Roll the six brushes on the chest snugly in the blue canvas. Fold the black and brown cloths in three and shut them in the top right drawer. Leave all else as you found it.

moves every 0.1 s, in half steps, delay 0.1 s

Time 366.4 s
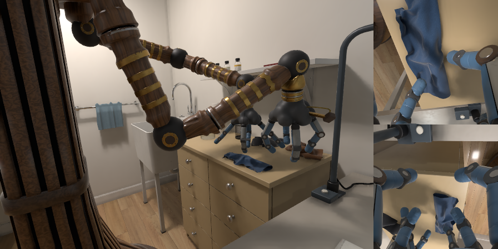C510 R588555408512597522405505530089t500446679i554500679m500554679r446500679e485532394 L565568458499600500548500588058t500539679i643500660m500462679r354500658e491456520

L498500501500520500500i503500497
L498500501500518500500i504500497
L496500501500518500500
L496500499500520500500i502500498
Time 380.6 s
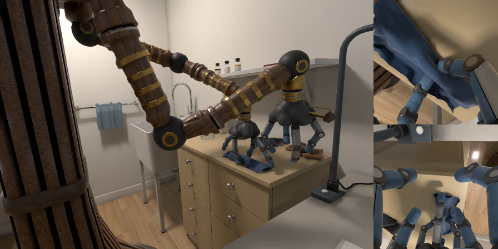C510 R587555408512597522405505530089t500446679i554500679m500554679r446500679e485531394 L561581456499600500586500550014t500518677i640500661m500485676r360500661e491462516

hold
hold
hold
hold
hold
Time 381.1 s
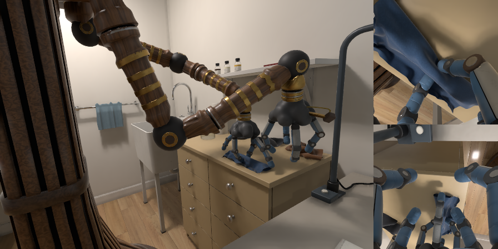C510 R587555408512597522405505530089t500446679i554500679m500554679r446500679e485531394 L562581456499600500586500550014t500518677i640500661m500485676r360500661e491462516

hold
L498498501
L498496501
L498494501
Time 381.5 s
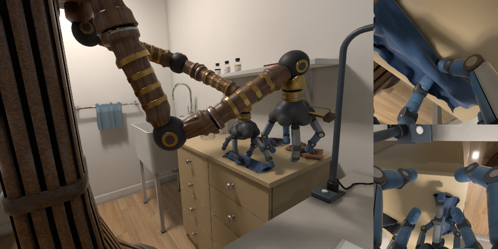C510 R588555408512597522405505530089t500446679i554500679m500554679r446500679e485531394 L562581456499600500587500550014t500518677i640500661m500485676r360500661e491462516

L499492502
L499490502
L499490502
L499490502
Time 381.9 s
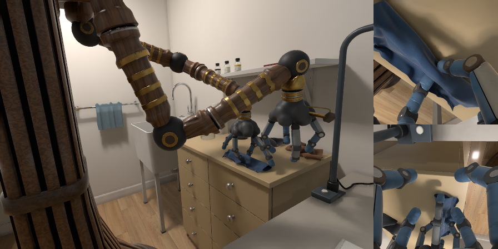C510 R588555408512597522405505530089t500446679i554500679m500554679r446500679e485531394 L562579456500600500586500550013t500518677i640500661m500485676r360500661e491462516

L499490502
L499490502
L500490500
L500490500
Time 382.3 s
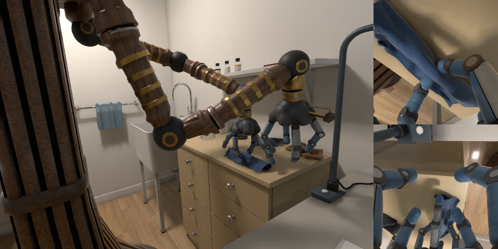C510 R587555408512597522405505530089t500446679i554500679m500554679r446500679e485531394 L563577456499600500586500550013t500518677i640500661m500485676r360500661e491461517

L498492501
L498494501
L498494501
hold
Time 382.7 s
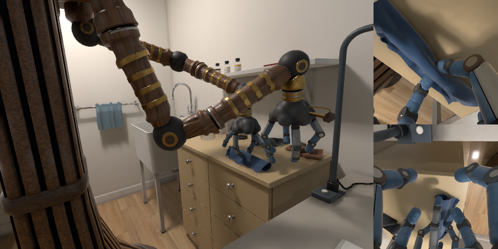C510 R587555408512597522405505530089t500446679i554500679m500554679r446500679e485531394 L563576457499600500586500550013t500518677i640500661m500485676r360500661e491460517

hold
L498498499
hold
hold
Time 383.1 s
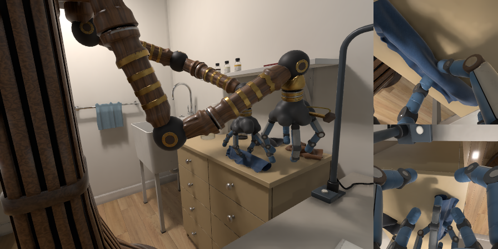C510 R588555408512597522405505530089t500446679i554500679m500554679r446500679e485531394 L563576456499600500587500550013t500518677i640500661m500485676r360500661e491460517

hold
L498496501501502498500
L498494501
L497492503501500496500
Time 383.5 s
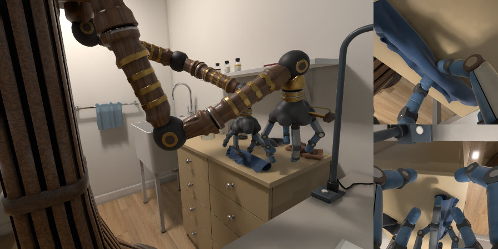C510 R588555408512597522405505530089t500446679i554500679m500554679r446500679e485531394 L563576457500600500587499549013t500518677i640500661m500485676r360500661e491460518

L499492504504498495500
L499490504504500495500
L499488504504500495500
L498488506502500494500
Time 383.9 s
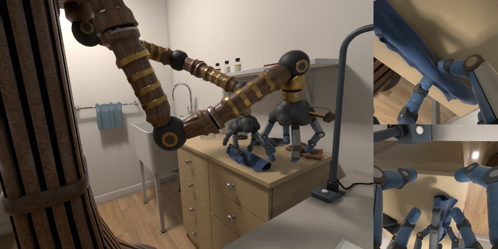C510 R587555408512597522405505530089t500446679i554500679m500554679r446500679e485531394 L563574457504600503587495550013t500518677i640500661m500485676r360500661e491458519

L498488506502500494500
L498488506504500495500
L499488504504500495500
L499488504504500493500e504486501
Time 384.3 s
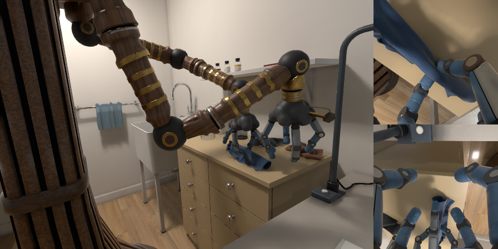C510 R587555408512597522405505530089t500446679i554500679m500554679r446500679e485531394 L564572458508600505586491550013t500518677i640500661m500485676r360500661e491456521

L498488506504500493500
L498488506504500495500
L499488504504500495500
L499488504504500495500
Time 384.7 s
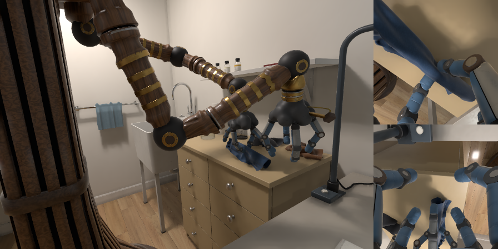C510 R588555408512597522405505530089t500446679i554500679m500554679r446500679e485532394 L564570459513599508586485549013t500518677i640500661m500485676r360500661e492453522

L499488504502500494500
L499490504502500494500
L497490503504500495500
L499492504
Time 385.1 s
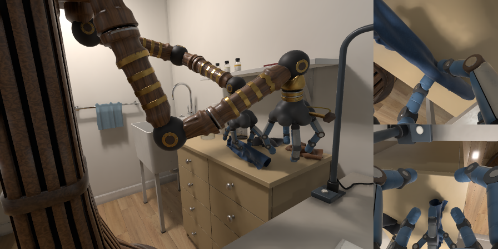C510 R587555408512597522405505530089t500446679i554500679m500554679r446500679e485532394 L565568460517598510585480549013t500517677i640500661m500485676r360500661e492451523

L499494502501500498500
L498498501501500498500
L496498501
hold
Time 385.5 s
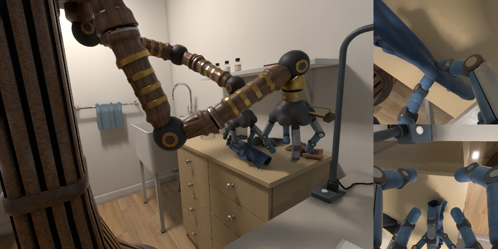C510 R588555408512597522405505530089t500446679i554500679m500554679r446500679e485532394 L565568460518598511585479549013t500517677i640500661m500485676r360500661e492451523

hold
hold
hold
hold
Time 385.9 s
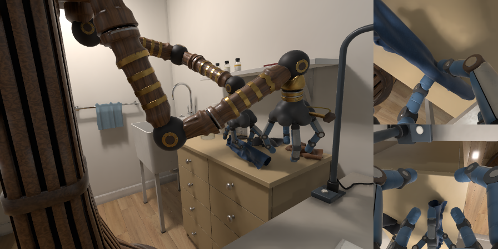C510 R588555408512597522405505530089t500446679i554500679m500554679r446500679e485532394 L565568460518598511585479549013t500517677i640500661m500485676r360500661e492451523

hold
hold
hold
hold
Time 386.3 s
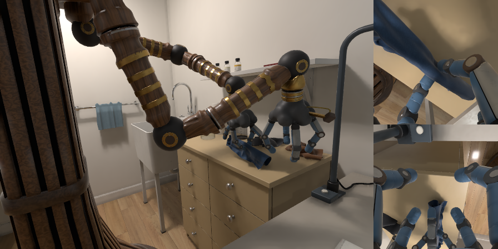C510 R587555408512597522405505530089t500446679i554500679m500554679r446500679e485532394 L565568460518598511585479549013t500517677i640500661m500485676r360500661e492451523

hold
L496494505501500498500
L493492508
L493488510499500496500
L492486512500500494500
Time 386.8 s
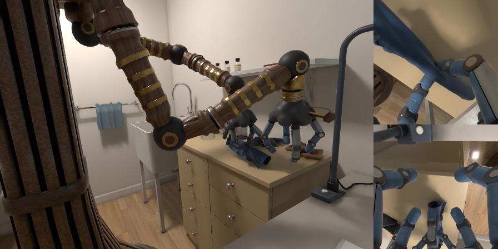C510 R588555408512597522405505530089t500446679i554500679m500554679r446500679e485532394 L564566462519597511584478549013t500517677i640500661m500485676r360500661e491450525

L490486514
L490486514502500494500
L489486518500500492500e494486519
L488486519500500494500
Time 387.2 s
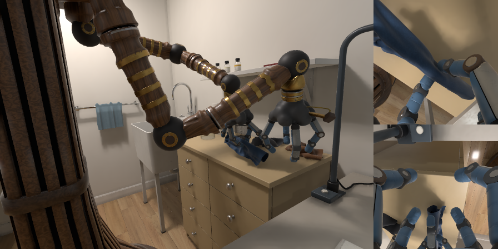C510 R587555408512597522405505530089t500446679i554500679m500554679r446500679e485531394 L563564464523597511584474548013t500517677i640500661m500485676r360500661e489447530

L487490523502500494500
L486494525502500494500
L484496527501500496500
L483496530501498496500
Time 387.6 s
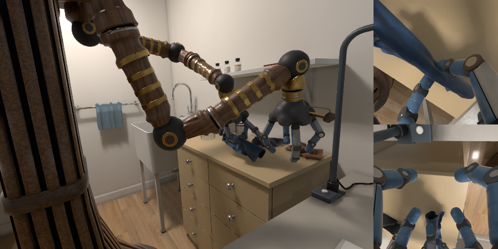C510 R587555408512597522405505530089t500446679i554500679m500554679r446500679e485531394 L560562470528595512582470548013t500517677i640500661m500485676r360500661e487445536

L480496532504500495500
L480496534
L479496536501500496500e486492525
L479496536501498496500
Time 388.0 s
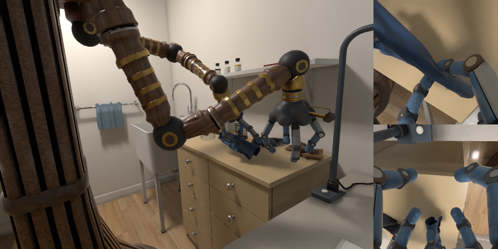C510 R587555408512597522405505530089t500446679i554500679m500554679r446500679e485531394 L556562477531594514581466548013t500517677i640500661m500485676r360500661e483443542

L479496536502500494500
L479498536504500495500
L479498536
L479496537501500496500
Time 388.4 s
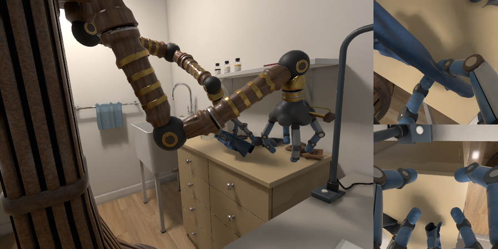C510 R587555408512597522405505530089t500446679i554500679m500554679r446500679e485531394 L553562485534593515580463547013t500517677i640500661m500485676r360500661e479442548

L477498537502500494500
L477498537
L479498536501500496500e480492525
L479498536502500494500
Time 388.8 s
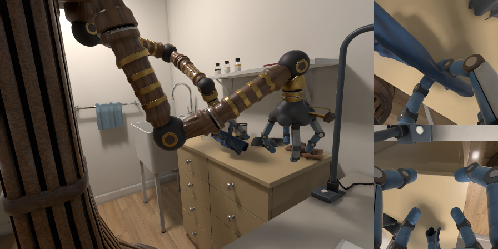C510 R587555408512597522405505530089t500446679i554500679m500554679r446500679e485531394 L549561492537592516579460547013t500517677i640500661m500485676r360500661e474441555

L479498536504498495500
L479500536503498497500
L479500536
L480498534501500498500
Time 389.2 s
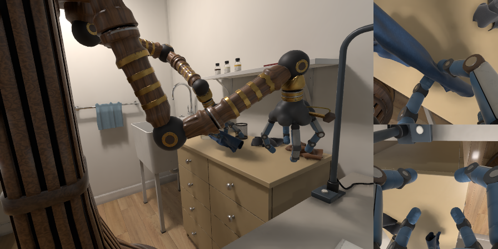C510 R587555408512597522405505530089t500446679i554500679m500554679r446500679e485531394 L545562500539590518577457547013t500517677i640500661m500485676r360500661e469440561

L479498536
L479498536501500498500
L479500536
L480500534
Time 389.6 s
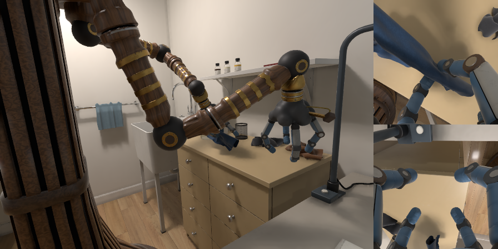C510 R587555408512597522405505530089t500446679i554500679m500554679r446500679e485531394 L540562509540590518577456547013t500517677i640500661m500485676r360500661e463439566

L482500534501500498500
L480500534e480490517
L479500536
L479500536
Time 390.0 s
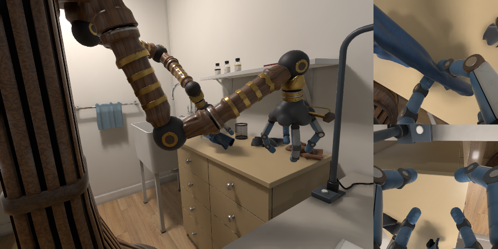C510 R587555408512597522405505530089t500446679i554500679m500554679r446500679e485532394 L536562517541589518576455547013t500517677i640500661m500485676r360500661e457437571

L480500534
L480500534502500499500
L480500534
L481502530
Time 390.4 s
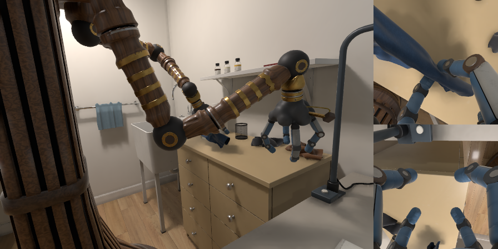C510 R587555408512597522405505530089t500446679i554500679m500554679r446500679e485532394 L533562523542589519576454546013t500517677i640500661m500485676r360500661e452436575

L483502528
L484500527
L486500525501500498500
L487500521
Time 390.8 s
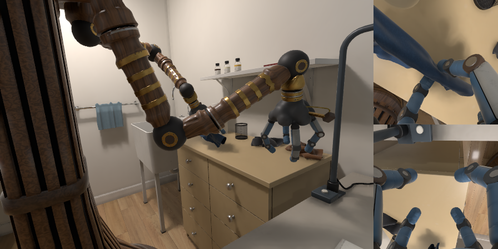C510 R587555408512597522405505530089t500446679i554500679m500554679r446500679e485532394 L529563530542589519576454546012t500517677i640500661m500485676r360500661e447435578

L486500519
L487500517
L489500516
L492500514
